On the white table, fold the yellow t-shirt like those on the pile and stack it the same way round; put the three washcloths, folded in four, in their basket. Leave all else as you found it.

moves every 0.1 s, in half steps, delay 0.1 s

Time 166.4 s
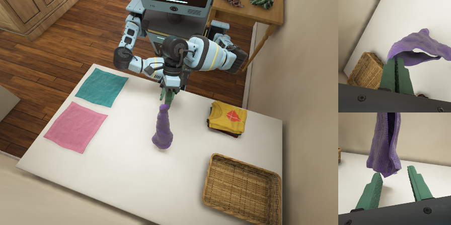C562 R499691372476505403409465521043e440663424 L502640338494585448488551585003e571625392

R494502473
hold
R499502496
R500500500
hold
hold
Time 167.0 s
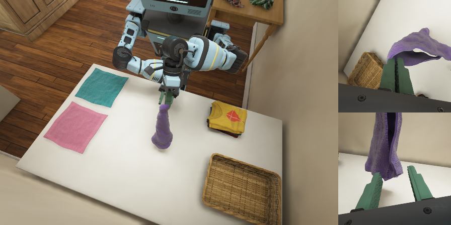C562 R498691367476505403409465521043e440662424 L502640338494585448488551585003e571625392

R497500494
R496500490
R496500486
R495500485
R495500485
R494500485
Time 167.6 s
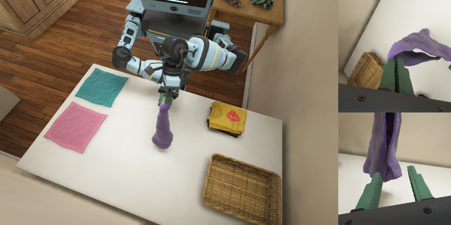C562 R497691364476505403409465521043e439662424 L502640338494585448488551585003e571625392

R494500485
R495500485
R496500486
R496500490e500494500
R499502494
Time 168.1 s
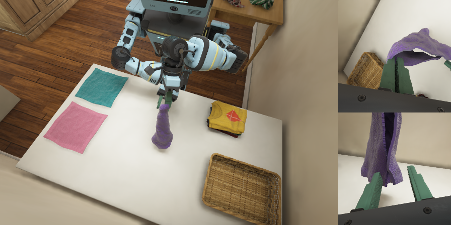C562 R495691360475505403409465521043e438662424 L502640338494585448488551585003e571625392

hold
R500500500
R500498500500500500489
hold
R500500500
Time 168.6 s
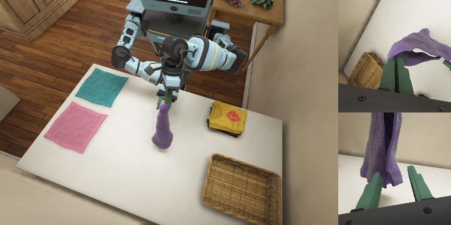C562 R495691359476505403409465521041e438662424 L502640338494585448488551585003e571625392

hold
R500500500500500500488
hold
R500500500500500500480
hold
